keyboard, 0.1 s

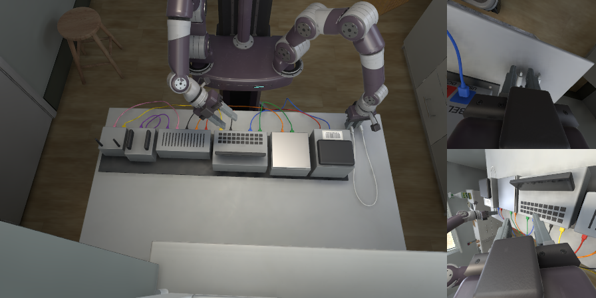R -3 933 526, 70 66 -26, -71 67 -20, 46. L 509 1120 606, -1 100 0, 99 1 12, 23. Base. Camera 1139, -2 91 41, 100 2 0

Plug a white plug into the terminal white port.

-
